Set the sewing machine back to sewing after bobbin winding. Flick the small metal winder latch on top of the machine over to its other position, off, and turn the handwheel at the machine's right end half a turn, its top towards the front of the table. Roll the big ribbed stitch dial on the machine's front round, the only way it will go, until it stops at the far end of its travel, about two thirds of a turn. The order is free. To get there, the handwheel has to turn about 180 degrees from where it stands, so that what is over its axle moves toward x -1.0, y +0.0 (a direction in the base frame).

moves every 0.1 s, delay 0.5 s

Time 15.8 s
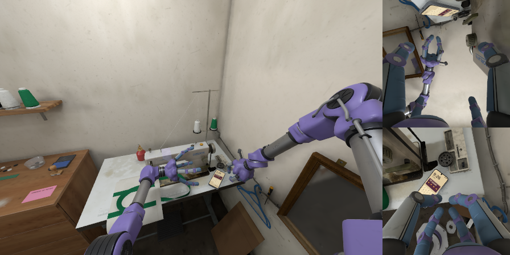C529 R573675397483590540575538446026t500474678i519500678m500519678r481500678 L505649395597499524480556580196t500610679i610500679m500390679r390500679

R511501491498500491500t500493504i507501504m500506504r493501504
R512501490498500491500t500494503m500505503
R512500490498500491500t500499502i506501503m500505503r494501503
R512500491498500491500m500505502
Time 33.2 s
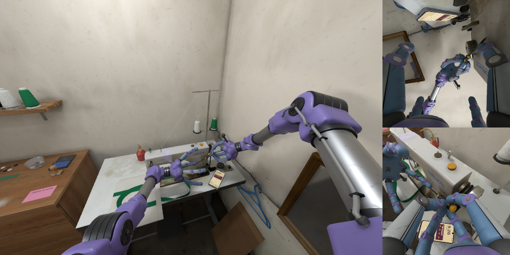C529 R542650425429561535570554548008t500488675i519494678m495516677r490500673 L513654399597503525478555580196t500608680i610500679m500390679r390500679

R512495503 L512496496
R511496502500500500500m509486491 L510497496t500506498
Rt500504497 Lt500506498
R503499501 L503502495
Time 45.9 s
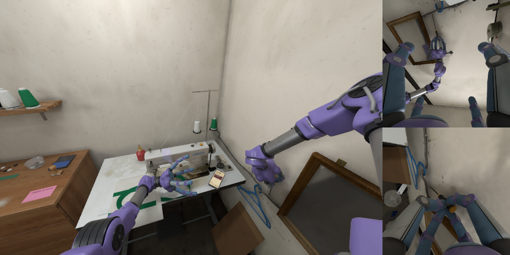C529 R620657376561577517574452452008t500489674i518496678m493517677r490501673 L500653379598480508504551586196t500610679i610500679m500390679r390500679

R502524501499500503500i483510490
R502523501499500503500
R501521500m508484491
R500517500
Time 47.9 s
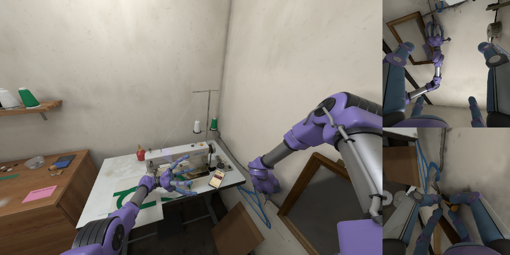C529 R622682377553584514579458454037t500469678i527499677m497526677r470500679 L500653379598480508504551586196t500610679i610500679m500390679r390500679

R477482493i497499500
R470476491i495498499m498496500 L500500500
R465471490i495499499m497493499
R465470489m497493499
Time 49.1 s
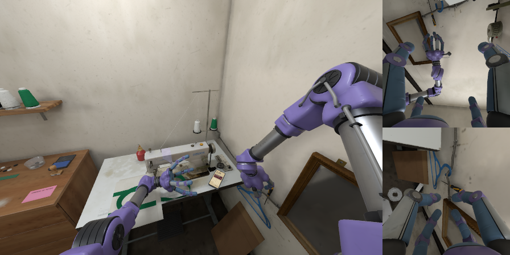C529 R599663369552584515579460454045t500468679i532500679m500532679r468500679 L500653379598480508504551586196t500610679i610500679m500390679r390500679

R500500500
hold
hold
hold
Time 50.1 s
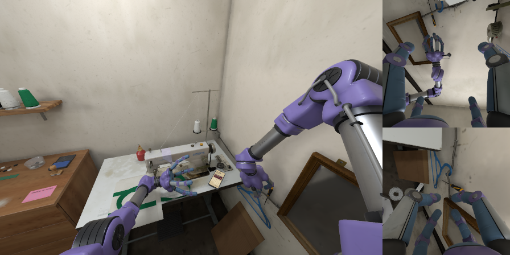C529 R599663369552584515579460454044t500468679i532500679m500532679r468500679 L500653379598480508504551586196t500610679i610500679m500390679r390500679

done
